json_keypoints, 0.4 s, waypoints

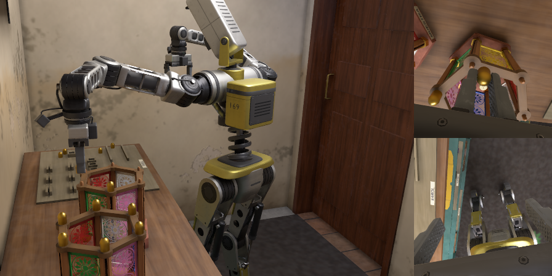R 341 9 331, 0 0 -100, 0 -100 0, 110. L -96 700 240, 0 -1 -100, 89 -46 1, 17. Base. Camera -1016 1147 633, 68 -67 -30, -69 -72 3
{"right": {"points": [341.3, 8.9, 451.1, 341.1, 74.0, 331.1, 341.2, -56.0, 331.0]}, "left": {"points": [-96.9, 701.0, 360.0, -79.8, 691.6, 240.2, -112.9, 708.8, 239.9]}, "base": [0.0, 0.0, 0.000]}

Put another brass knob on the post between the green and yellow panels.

{"right": {"points": [341.4, 9.0, 451.1, 341.3, 73.9, 331.1, 341.3, -56.1, 331.1]}, "left": {"points": [-113.8, 704.4, 351.2, -104.6, 699.5, 231.2, -122.3, 708.7, 231.2]}, "base": [0.0, 0.0, -0.001]}
